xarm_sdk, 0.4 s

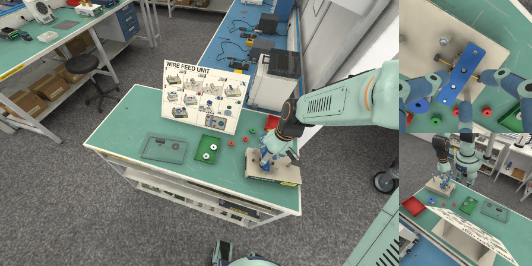R 404 68 950, 0 1 -100, -13 99 1, 41, tips 0 -29 146, 25 14 147, -25 14 147. Base. Camera 41 232 1525, 55 18 -82, 31 -95 0
arm.set_servo_cartesian([404.2, 67.7, 950.2, 179.6, -0.1, -172.6])
arm.set_gripper_position(248)
arm.move_thumb(0.0, -29.0, 146.5)
arm.move_index(25.1, 14.1, 146.7)
arm.move_middle(-24.7, 14.1, 146.8)
base.move(0.0, 0.0, 0.0)

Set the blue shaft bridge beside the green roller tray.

arm.set_servo_cartesian([405.3, 69.1, 939.0, 179.7, -0.1, -172.6])
arm.set_gripper_position(249)
arm.move_thumb(0.0, -29.2, 146.5)
arm.move_index(25.5, 14.1, 147.2)
arm.move_middle(-24.3, 13.9, 146.6)
